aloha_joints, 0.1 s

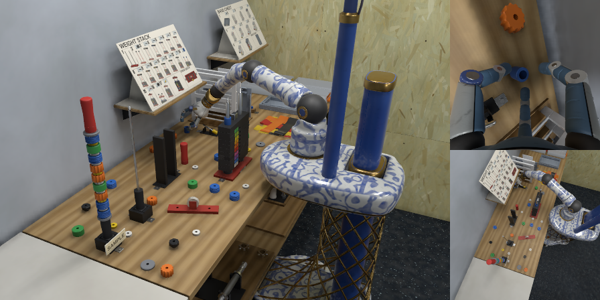R joints 25 73 -7 54 62 36 -28, 752 -250 49, 62 17 -77, 60 -73 32, 50, tips 0 -33 147, 29 16 147, -28 16 147. Torso joints 586. Base. Camera -309 1477 955, 39 -79 -46, -90 -44 0
[0.439, 1.278, -0.130, 0.948, 1.081, 0.635, -0.482, 0.35, 0.000, -0.033, 0.147, 0.029, 0.016, 0.147, -0.028, 0.016, 0.147, 0.586, 0.000, 0.000, 0.000]

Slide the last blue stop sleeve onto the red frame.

[0.430, 1.336, -0.142, 0.867, 1.071, 0.641, -0.445, 0.35, 0.000, -0.032, 0.147, 0.029, 0.016, 0.146, -0.029, 0.016, 0.147, 0.587, 0.000, 0.000, 0.000]
